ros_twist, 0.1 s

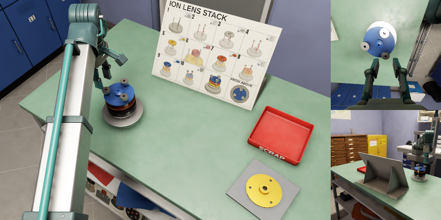R 695 419 185, 0 0 -100, -99 -14 0, 36. Camera 273 -124 845, 50 36 -78, 55 -83 -3

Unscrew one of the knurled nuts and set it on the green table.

twist: {linear: {x: 0.011, y: 0.008, z: -0.100}, angular: {x: 0.00, y: 0.00, z: 0.00}}
gripper: {position: 0.033}
